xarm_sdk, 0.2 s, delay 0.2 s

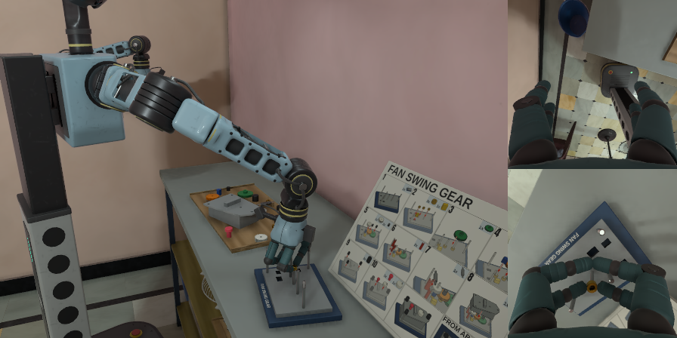R 273 -621 56, -5 12 -99, 93 38 0, 0, tips 19 -6 109, 19 7 109, -19 14 109, -19 -15 109. L 342 334 298, 0 0 -100, 0 -100 0, 112, tips 19 66 131, 19 -66 131, -19 -66 131, -19 66 131. Base. Camera -240 -1246 555, 54 78 -31, 82 -57 -1
right.set_servo_cartesian([273.3, -621.1, 55.6, 180.0, -7.2, 112.1])
right.set_gripper_position(0)
right.move_thumb(18.6, -6.1, 108.8)
right.move_index(18.6, 7.3, 108.8)
right.move_middle(-18.6, 13.9, 108.7)
right.move_ring(-18.6, -14.9, 108.6)
left.set_servo_cartesian([341.8, 333.6, 297.6, 180.0, 0.1, 0.0])
left.set_gripper_position(850)
left.move_thumb(18.6, 66.1, 131.1)
left.move_index(18.6, -66.0, 131.1)
left.move_middle(-18.6, -66.0, 131.1)
left.move_ring(-18.6, 66.1, 131.0)
base.move(0.0, 0.0, 0.0)

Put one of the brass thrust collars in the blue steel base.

right.set_servo_cartesian([273.4, -621.1, 32.3, 180.0, -7.2, 112.1])
right.move_thumb(18.6, -6.1, 108.2)
right.move_index(18.6, 5.6, 107.8)
right.move_middle(-18.6, 13.2, 108.5)
right.move_ring(-18.6, -14.5, 108.2)
left.set_servo_cartesian([342.0, 333.6, 297.5, 179.9, 0.1, 0.0])
base.move(-0.1, -0.2, 0.0)
